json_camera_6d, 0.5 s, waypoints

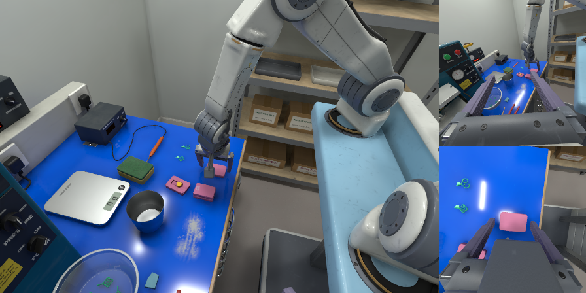R -14 62 737, 1 45 89, 98 19 -11, 80. L 31 163 214, -39 -47 79, 92 -10 39, 80. Camera 1344, 7 -72 -69
{"right": {"position": [-0.014, 0.062, 0.737], "rotation": [0.220, -0.873, 0.436, 0.976, 0.192, -0.107], "gripper": 0.080}, "left": {"position": [0.031, 0.163, 0.214], "rotation": [0.102, -0.876, -0.471, 0.915, -0.102, 0.389], "gripper": 0.080}}

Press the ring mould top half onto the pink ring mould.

{"right": {"position": [-0.013, 0.066, 0.744], "rotation": [0.225, -0.871, 0.436, 0.974, 0.196, -0.109], "gripper": 0.080}, "left": {"position": [0.032, 0.163, 0.213], "rotation": [0.103, -0.876, -0.471, 0.915, -0.102, 0.389], "gripper": 0.080}}
